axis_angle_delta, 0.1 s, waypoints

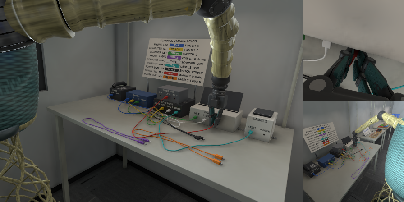R 855 -448 826, 0 1 -100, 6 -100 -1, 11. Base. Camera -67 -806 1188, 73 63 -27, 66 -75 4

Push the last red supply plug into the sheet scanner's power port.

position: 0.4 -0.1 0.0; rotation: -0.09 -0.96 -0.25 0.6; gripper: 0.0
base: 0.0 0.0 0.1
